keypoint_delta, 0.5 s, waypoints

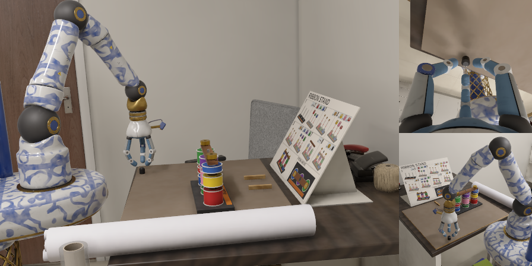R -225 395 1510, 0 100 0, -2 0 -100, 33, tips 0 -25 147, 21 12 147, -21 12 147. Base. Camera 449, -1 20 98, 100 5 0

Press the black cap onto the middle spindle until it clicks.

R500523500500500485501500515t500505500i496498500m504497500 B500500500
